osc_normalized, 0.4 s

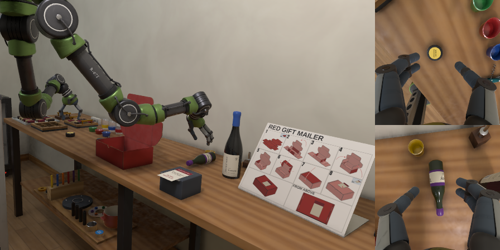R 749 -264 133, 50 3 -87, 7 -100 0, 73, tips 0 -46 145, 12 44 146, -12 44 147. L 431 569 124, 11 17 -98, 86 -51 1, 69, tips 0 44 146, 12 -42 147, -12 -43 147. Base. Camera -256 -1222 463, 67 72 -19, 74 -67 7

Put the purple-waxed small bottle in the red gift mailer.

[-0.001, 0.000, 0.003, 0.000, 0.000, 0.000, -0.15, 0.000, 0.000, 0.000, 0.000, 0.000, 0.000, 0.000, 0.000, 0.000, -0.003, 0.002, 0.001, 0.000, 0.000, 0.000, -0.11, 0.000, 0.000, 0.000, 0.000, 0.000, 0.000, 0.000, 0.000, 0.000, 0.000, 0.000, 0.000]
